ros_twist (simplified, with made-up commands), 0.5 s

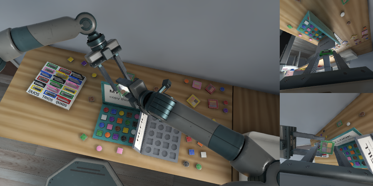R 553 -198 267, 46 54 -70, -46 -54 -71, 68. L 568 -183 280, -46 -54 -70, 76 -65 -1, 57. Camera 251 -254 978, 38 -2 -93, 14 -99 7

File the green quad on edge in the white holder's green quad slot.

right_twist: {linear: {x: -0.020, y: -0.056, z: 0.002}, angular: {x: -0.05, y: 0.05, z: 0.02}}
right_gripper: {position: 0.086}
left_twist: {linear: {x: 0.025, y: 0.047, z: 0.005}, angular: {x: 0.00, y: -0.10, z: -0.06}}
left_gripper: {position: 0.051}
